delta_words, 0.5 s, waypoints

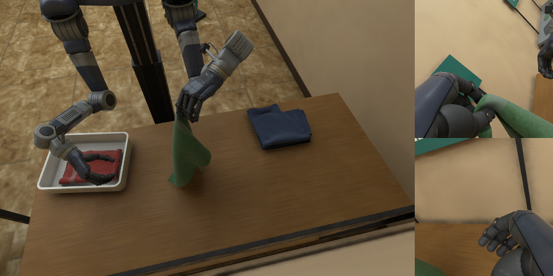R -363 746 313, 80 57 18, 22 0 -97, 45, tips 15 17 124, 21 77 125, 4 77 125, -12 77 122, -27 80 109. L -61 536 396, -25 88 -41, 71 46 54, 0, tips 24 -57 120, 21 -74 125, 5 -46 125, -13 -56 122, -28 -58 109. Base. Camera 1079, -1 86 50, 100 1 0

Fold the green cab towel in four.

R right 1 open 1t500500500r500500500l500500500 L right 1t494490494i500508499m500505497r500499500l500500500 B433603505
